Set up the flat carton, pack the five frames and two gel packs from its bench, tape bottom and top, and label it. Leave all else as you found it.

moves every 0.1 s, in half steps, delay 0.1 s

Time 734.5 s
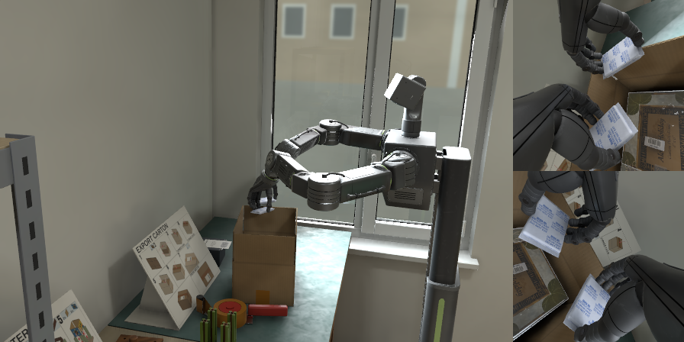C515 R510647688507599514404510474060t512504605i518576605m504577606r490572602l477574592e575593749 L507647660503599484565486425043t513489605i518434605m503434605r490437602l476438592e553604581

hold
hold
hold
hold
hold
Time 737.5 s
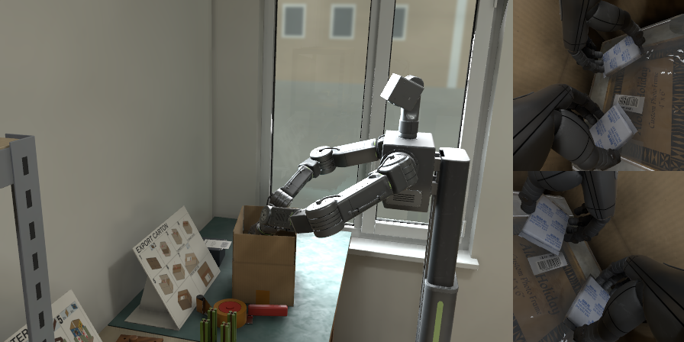C515 R509693685506599514404510472060t513504605i518576605m504577606r490572602l477574592e574619740 L506693657503599483567486427043t513489605i518434605m503434605r490437602l476438592e554623584

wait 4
R502498504t501509500m499499500
hold
hold
R504498502
hold
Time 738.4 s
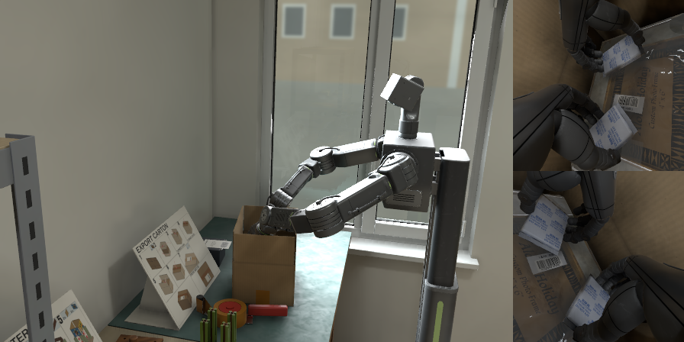C515 R509693685506599514404510472060t513504605i518576605m503577606r490572602l477574592e574619740 L506693657503599483567486427043t513489605i518434605m503434605r490437602l476438592e554623584

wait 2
Rt500504500i500497500r500499500 Lt500496500i499503500m500502500
Rt499500500i500499500m500499500r501500500 Lt500499500i500501500m500501500
Rt500499500i500501500m500501500r500501500l500501500 Lt500501500i500499500m500499500r500499500l500499500
Rt500499500i500502500m500502500r500502500l500502500 Lt500502500i500498500m500498500r500498500l500498500
Rt500498500i500503500m500503500r500503500l500503499 Lt500502500i500497500m500497500r500497500l500497500
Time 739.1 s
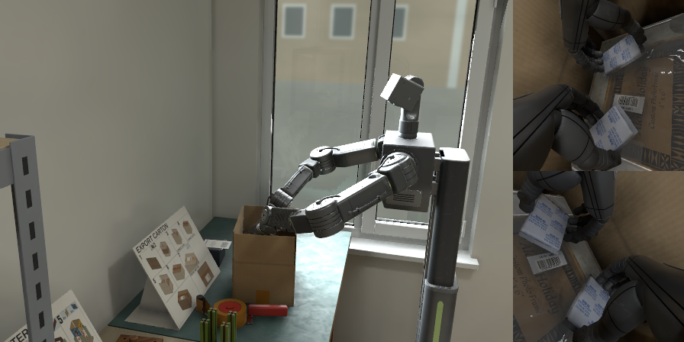C515 R509693685506599514404510472064t513502605i518578605m503578606r490572602l477576591e574619740 L506693657503599483567486427046t513492605i517433606m503433605r490437602l476438592e554623584

Rt500497500i500503500m500504500r500504500l500503499 Lt500502500i500497500m500497500r500496500l500496500
Rt500493500i500506500m500506500r500510500l500508496 Lt500505500i500494500m500494500r500490500l500489500
Rm500504500 Lt500504500l500488500
Ri500503500r500508500 Lt500502500
Rl499504498 Ll501497499
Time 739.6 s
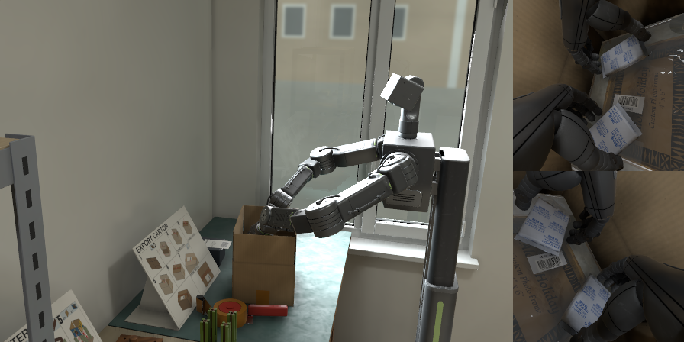C515 R509693685506599514404510472077t513495605i518585605m503584606r490583602l478581589e574619740 L506693657503599483567486427057t513496605i517426606m503426605r490426602l476424591e554623584

hold
hold
R502486502t500495499i500505499m501506500r500505500l499505497 L504486500t500495500i500504500m500506500r500506501l500504500
R502468502e496476506 L504468500t500490500i500510500m500511500r500512501l499509500
R502438502l499505497 L502436500t500489500i500511500m500512500r500512500
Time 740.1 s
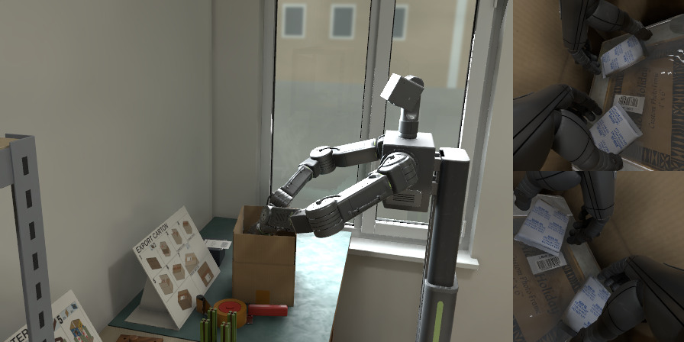C515 R509691685506599514404510472081t513491604i518589604m503588606r490589602l477583588e574618741 L506691657503599483567486427049t513492605i517430606m503431605r490431602l478431593e554622583

R504408500l499505497 L502408502t500490500i500511500m500512500r500512500l499505498
R504380502 L504380502t500490500i500506500m500505500r500506500l500505499
R504364502e496422522 L504362502t500497500i500506500m500505500r500505500l500503499
R504354502 L504354502t500496500r500502500l500504500
R504350502 L502352502t500497499i500503499
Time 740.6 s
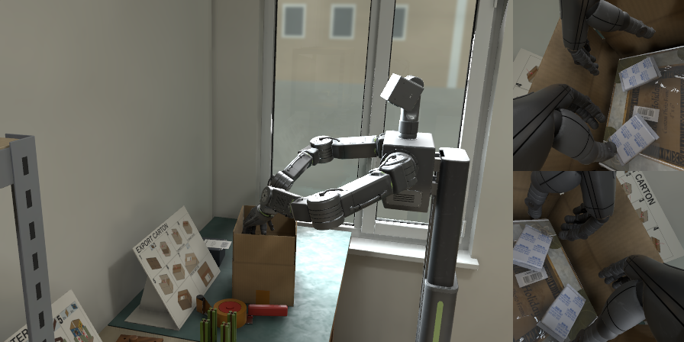C515 R509670685506599514404510472081t513490603i518590604m504590606r490590602l477585587e573605745 L506670657503599484567486427026t513481605i517442606m503442605r490443602l477440592e554614580

R506356506502496498500 L504358502t500492498i500505499m500503499
R510368518506490496500 L504370504502498500500t500498500i500501500m500501500l500501500
R518400548512472492500 L508408508506494502500
R528436578518456486500e524458554 L510448512508492502500m500499500
R532466588516450484500 L510480514510492504500
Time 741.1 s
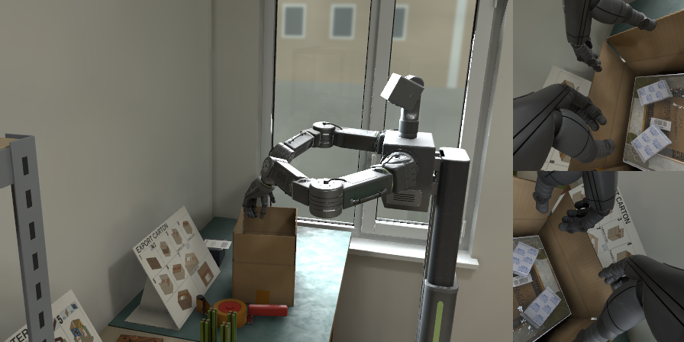C515 R511647691507598520409515462081t513490603i518590604m504590606r490590602l477585587e575593751 L507648657502599486568488428021t513477605i517444605m503444605r490443602l477441592e554606579

R528482580512456486500 L508494514508492502500
R520490554506470490500 L506500510506494502500
R510494530
R506498512 L504500502
hold
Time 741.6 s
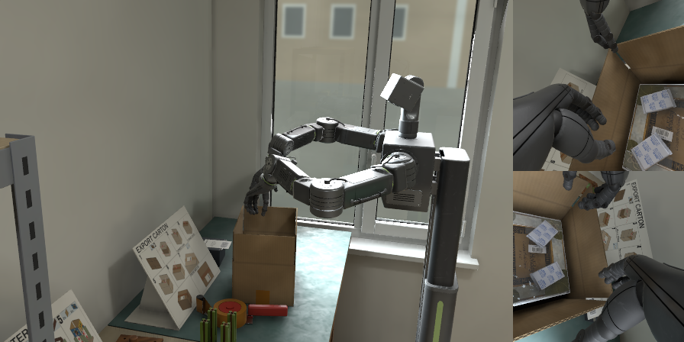C515 R514644702509596526419522446081t513490603i518590604m504590606r490590602l477585587e579591759 L507647659502599490571492430022t513478605i517444605m503443605r490443602l477441592e554606578

hold
hold
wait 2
B500500504
B501499516
B501497533
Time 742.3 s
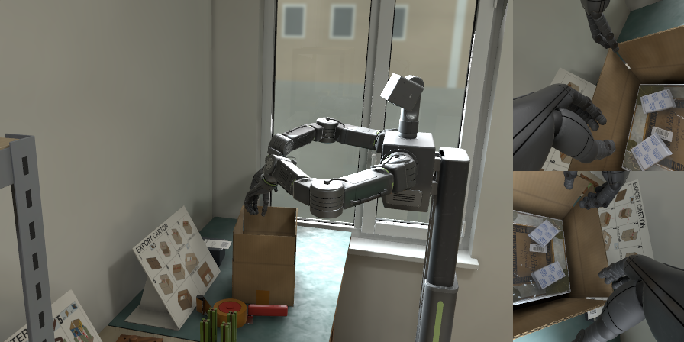C515 R514645701509596527420523445081t513490603i518590604m504590606r490590602l477585587e577592758 L508647658502599490572492431022t513478605i517444605m503443605r490443602l477441592e555606577

R502498500 B502495550
B502495561
B503495566
B503494565
B502494560
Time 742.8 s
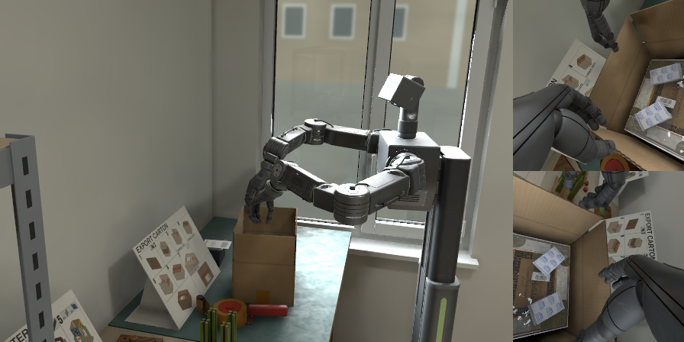C515 R509645675503596528432523430081t513490603i518590604m504590606r490590602l477585587e559592743 L512647633504599491584492447022t513478605i517444605m503443605r490443602l477441592e577606562

B502496549
B501498534
B501499516
hold
hold
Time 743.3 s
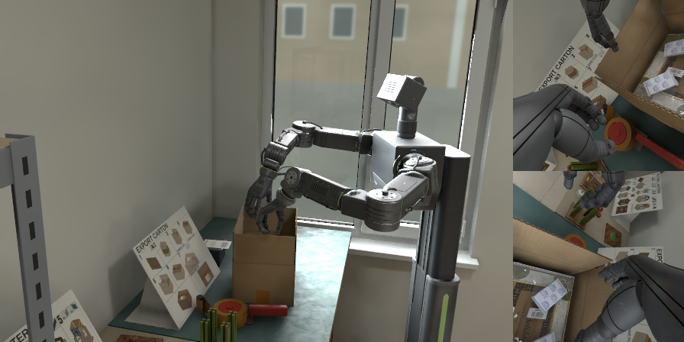C515 R509644659500596528442523422081t513490603i518590604m504590606r490590602l477585587e551591735 L518647617505600491590492458022t513478605i517444605m503443605r490443602l477441592e588606556

hold
hold
hold
R502498526498490496500 L504500506502498502500
R500498554496478492500 L502502510504496504500
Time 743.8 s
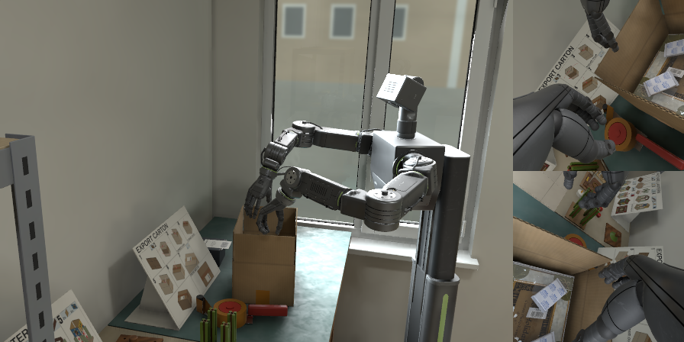C515 R509645659500596528442523422081t513490603i518590604m504590606r490590602l477585587e551592735 L517647617505599491590492458022t513478605i517444605m503443605r490443602l477441592e588606556

R496500590488464486500 L502506518506494506500
R494502614480456482500 L502508524508492508500
R493506630466456484500 L502512526510492508500
R491510636456458490500 L502512524510492508500
R489516638448464500500e565570622 L502512522510492508500
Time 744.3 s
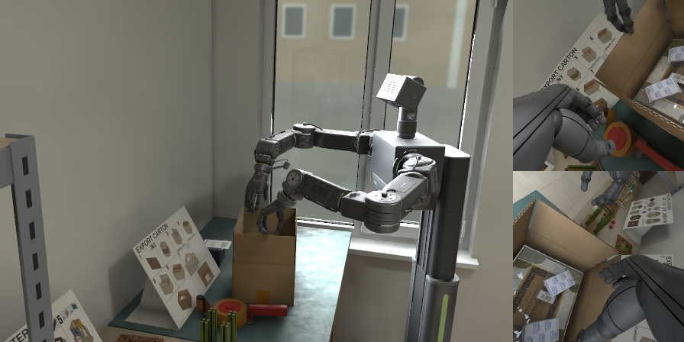C515 R508645677503599517465517408081t513490603i518590604m504590606r490590602l477585587e557600755 L517649621501600496592498462022t513478605i517444605m503443605r490443602l477441592e588608556

R489520634444470508500e572572612 L502510520508492508500
R490520616448478514500e566560590 L502506516508492506500
R494518590458486516500 L500504512
R496510556472492512500 L500502508
R498506528 L502502504502498502500
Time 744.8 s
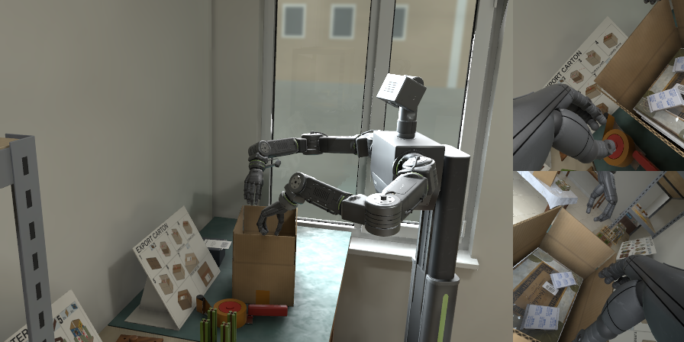C515 R505649698498599483482483403081t513490603i518590604m504590606r490590602l477585587e569611773 L517651624497600501594503466022t513478605i517444605m503443605r490443602l477441592e588610557

R500502510
hold
hold
L502498500
hold
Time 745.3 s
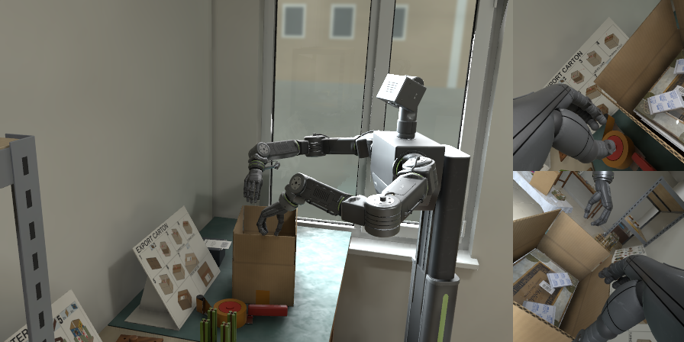C515 R505649701496598479483479404081t513490603i518590604m504590606r490590602l477585587e569612774 L517651624496600502594504467022t513478605i517444605m503443605r490443602l477441592e588610557

hold
R504500498
R504500496 L500498498
hold
hold
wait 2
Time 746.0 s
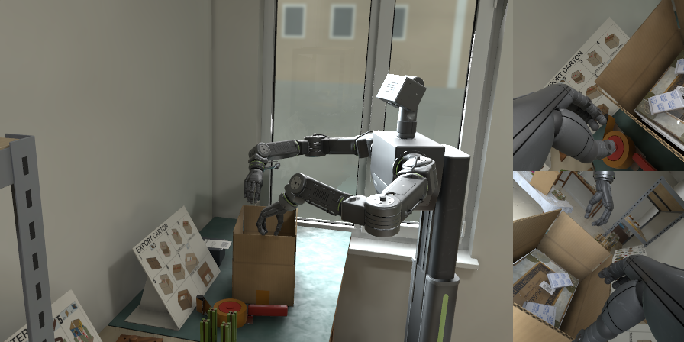C515 R505649700496598479483479404081t513490603i518590604m504590606r490590602l477585587e569612774 L516651624496600502594504467022t513478605i517444605m503443605r490443602l477441592e588610557

R502510498 L504512504
R502522496500498500500 L506528508
R502538494 L506546516
R500548492 L508556522
R500548482502498500500 L508556532498500500500
R500542470504498500500 L508546542498500498500
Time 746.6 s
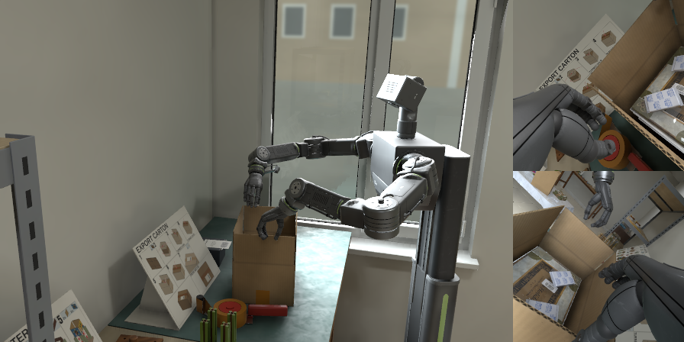C515 R505655699497598479484479404081t513490603i518590604m504590606r490590602l477585587e569615772 L517658627496600502594504467022t513478605i517444605m503443605r490443602l477441592e587614558

R498530452506500500500 L508532554498500496500
R496522440508500500500 L510520564498500492500
R496520430510500498500 L510518570496500490500
R496524428512500498500t500501500e464498444 L508524572496500490500i501499500
R496530432512500498500e466498444 L506536566496500488500
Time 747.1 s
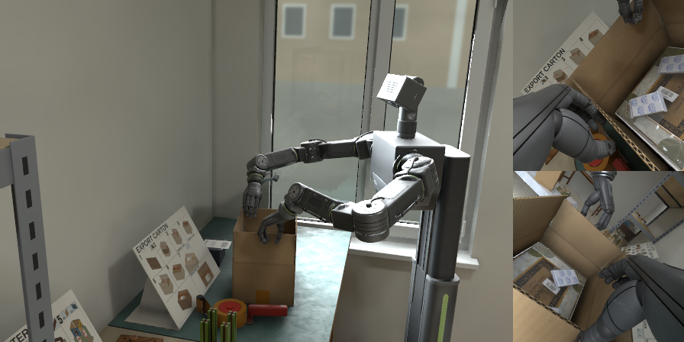C515 R504661689498599484485484403081t513486602i518590604m504590606r490590602l477585587e563617764 L518664637500600500594500467021t513478605i517444605m503443605r490443602l477441592e579618566

R496534438510500500500t500505502 L506548560496500488500
R498538446510500500500t500508503 L506558548496502486500
R498538452508500500500 L506566536494502486500i501497500
R498544460508500500500t501510503 L504568522494500486500
R498548464508500498500t501510503 L502566512494500488500i501497501
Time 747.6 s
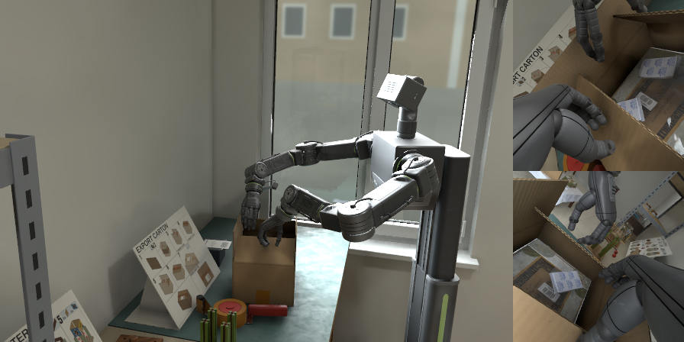C515 R503668679499600492485491402081t512485601i518590604m504590606r490590602l477586587e559617755 L519673647509600497594491467021t513478605i518444605m503443605r490443602l477441592e573623575

R500556468510500498500t501510503 L502554506496500490500
R500562470510500498500t501510503l500502499 L500538500
R500562474508500500500 L502512496
R500556480508500500500t501509503l500502499 L504488494500500498500i499497501
R502540486t501509503 L508448492
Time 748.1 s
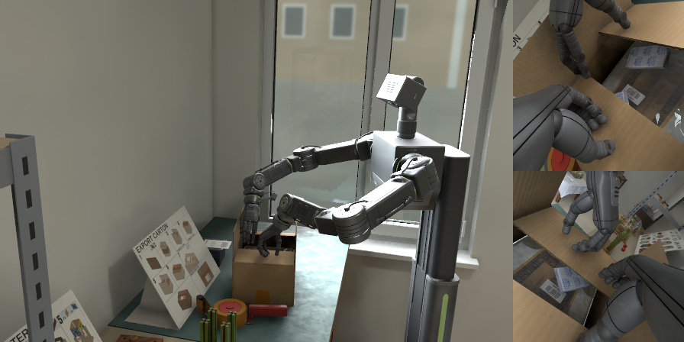C515 R502679674500600498485498401081t512489603i518590604m504590606r490590602l477587586e557622747 L519681649514599495593485467022t513478605i519443605m503443605r490443602l477441592e572625577

L510412490
Rt501508502 L514386490i499501500e490422480
L518380492500498500500i500502499e490400476
Rt501505501m500501499 L524388496504496500500e494400478
Rt501504501 L530402502508492502500e500412480
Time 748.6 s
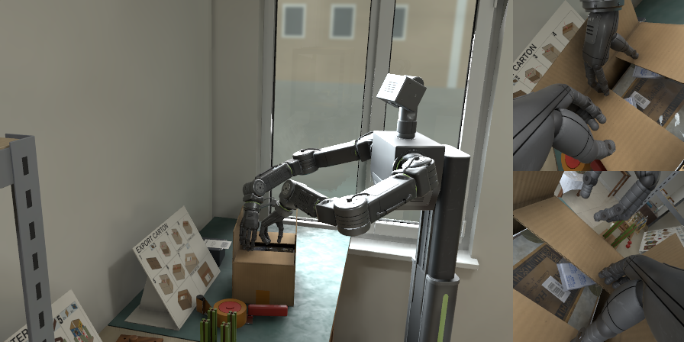C515 R502682672500600500485500401081t513493604i518590604m504589606r490590602l476588586e557623745 L521664647514599495594486468022t513478605i517443606m503443605r490443602l477441592e571611573

Rt501503500 L536422508514488502500e508438478
Rt501502500 L544442518520486504500e512466480
Rm500501500 L552462526526480506500e514492482
Rt501501500 L560480534530478508500
L566494540534474510500
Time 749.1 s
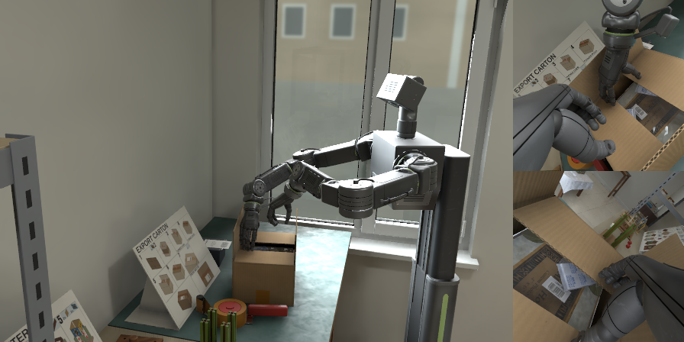C515 R502683672500600500485500401081t513492603i518590604m503589605r490590602l476588586e557623745 L529651651511599508597492475022t513478605i518443605m503443605r490443602l477441592e574604569

Rm500501501 L568502542536474510500
L560504540534476508500
L550504532528480506500
L532502520
Rm500502500 L518502510510494502500
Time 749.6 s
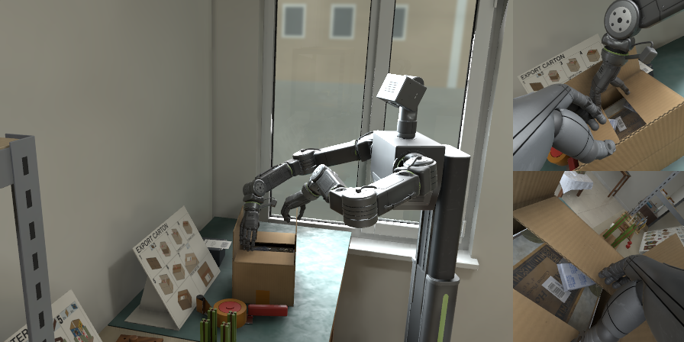C515 R503682672500600500485500401081t513492603i518590604m503589605r490590602l476588586e557623745 L539651659502596530600501490022t513478605i518443605m503443605r490443602l477441592e575611568

Rt502501500
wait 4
Rt502502500
L502500500
hold
hold
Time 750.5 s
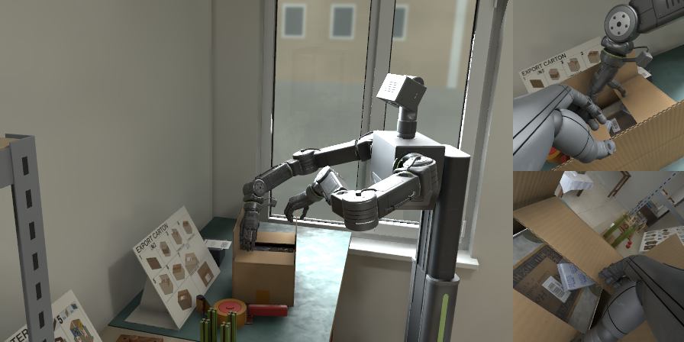C515 R502683672500600500485500401081t514492603i518590604m503590605r490590602l476588586e557623745 L541651660501595532600502492022t513478605i518443605m503443605r490443602l477441592e576612568

hold
Rm500502499
hold
Rt501501500 L502500500
hold
Rm500501500
hold
hold
hold
Rt500501501m500500501
hold
hold
Rt500502500
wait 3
